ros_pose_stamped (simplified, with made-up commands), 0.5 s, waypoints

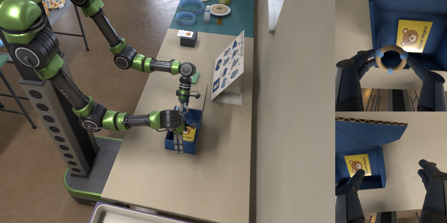R 603 -159 171, 20 -3 -98, -6 -100 2, 120, tips 0 -69 146, 12 68 147, -12 68 147. L 575 77 126, -1 1 -100, -9 -100 -1, 65, tips 0 43 145, 12 -40 147, -12 -40 146. Base. Camera 672 -910 1243, -12 64 -75, 99 17 -1
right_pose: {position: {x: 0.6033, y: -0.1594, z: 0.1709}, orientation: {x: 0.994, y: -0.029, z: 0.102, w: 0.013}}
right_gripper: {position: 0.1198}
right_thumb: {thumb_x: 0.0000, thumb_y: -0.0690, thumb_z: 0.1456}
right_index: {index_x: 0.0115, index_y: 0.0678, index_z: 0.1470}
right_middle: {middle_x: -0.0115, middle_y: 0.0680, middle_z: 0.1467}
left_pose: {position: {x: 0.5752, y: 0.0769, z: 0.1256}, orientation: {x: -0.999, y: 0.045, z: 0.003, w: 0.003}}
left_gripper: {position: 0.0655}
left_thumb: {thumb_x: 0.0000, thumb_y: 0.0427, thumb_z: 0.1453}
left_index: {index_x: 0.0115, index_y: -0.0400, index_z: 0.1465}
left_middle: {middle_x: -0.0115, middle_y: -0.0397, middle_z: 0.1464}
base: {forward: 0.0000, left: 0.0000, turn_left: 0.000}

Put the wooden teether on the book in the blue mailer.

right_pose: {position: {x: 0.6033, y: -0.1592, z: 0.1708}, orientation: {x: 0.994, y: -0.030, z: 0.104, w: 0.017}}
right_gripper: {position: 0.1193}
right_thumb: {thumb_x: 0.0000, thumb_y: -0.0686, thumb_z: 0.1457}
right_index: {index_x: 0.0115, index_y: 0.0675, index_z: 0.1471}
right_middle: {middle_x: -0.0115, middle_y: 0.0675, middle_z: 0.1463}
left_pose: {position: {x: 0.5868, y: 0.0451, z: 0.1223}, orientation: {x: -0.995, y: 0.096, z: -0.008, w: 0.008}}
left_gripper: {position: 0.0512}
left_thumb: {thumb_x: 0.0000, thumb_y: 0.0311, thumb_z: 0.1444}
left_index: {index_x: 0.0115, index_y: -0.0312, index_z: 0.1456}
left_middle: {middle_x: -0.0115, middle_y: -0.0304, middle_z: 0.1457}
base: {forward: -0.0001, left: -0.0001, turn_left: 0.000}
